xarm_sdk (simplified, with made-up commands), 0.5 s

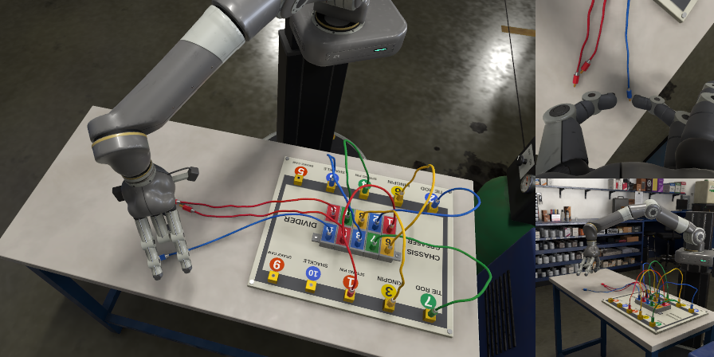R 523 -527 128, 6 9 -99, 100 0 6, 23, tips 0 -25 158, 30 124 157, 0 22 160, -30 122 159. Base. Camera 986 -405 919, -55 12 -83, 22 98 0
arm.set_servo_cartesian([523.4, -527.4, 127.6, 176.8, -5.4, 90.2])
arm.set_gripper_position(129)
arm.move_thumb(0.0, -24.5, 158.3)
arm.move_index(30.3, 124.4, 157.4)
arm.move_middle(0.0, 21.8, 159.9)
arm.move_ring(-30.3, 122.1, 159.4)
base.move(0.0, 0.0, 0.0)

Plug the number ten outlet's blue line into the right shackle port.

arm.set_servo_cartesian([545.2, -567.5, 59.9, 176.8, 0.1, 97.2])
arm.set_gripper_position(127)
arm.move_thumb(0.0, -24.4, 158.7)
arm.move_index(30.3, 124.6, 157.3)
arm.move_middle(0.0, 22.3, 160.1)
arm.move_ring(-30.3, 125.6, 155.9)
base.move(-0.1, 0.0, 0.0)
